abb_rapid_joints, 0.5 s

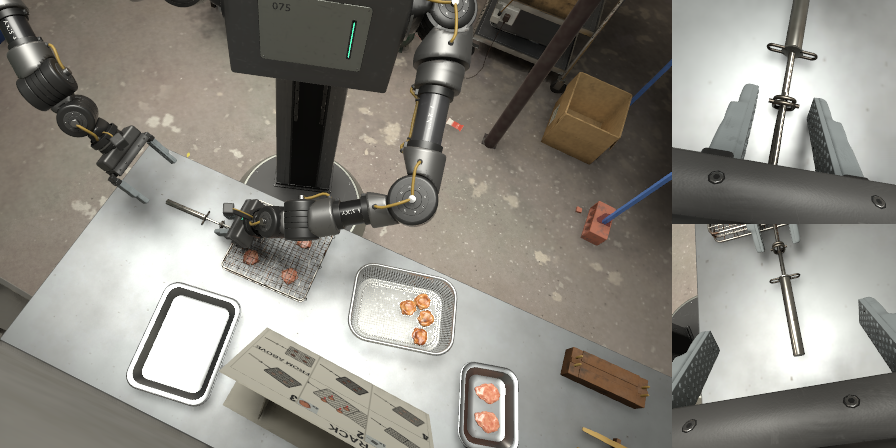R joints 37 88 -70 128 -28 8 -132, 337 -328 127, 22 67 -70, 95 -31 0, 110. L joints 66 1 -105 83 -32 1 -123, 388 -171 25, -21 -68 -71, -96 30 0, 40. Torso joints 783. Base. Camera 876 32 1137, -43 6 -90, -8 99 11
T_ROB_R: MoveAbsJ [36.8,88.2,-70.5,128.4,-28.4,8.2,-131.6], vmax, fine, tool0;
T_ROB_R: g_MoveTo 109.8;
T_ROB_L: MoveAbsJ [66.1,1.5,-105.1,83.5,-31.9,1.2,-123.2], vmax, fine, tool0;
T_ROB_L: g_MoveTo 39.7;
Set_torso [782.7];
Set_base [0.0,0.0,0.0];

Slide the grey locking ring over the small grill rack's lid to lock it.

T_ROB_L: MoveAbsJ [71.4,4.2,-101.7,91.8,-35.8,0.0,-117.1], vmax, fine, tool0;
T_ROB_L: g_MoveTo 59.7;
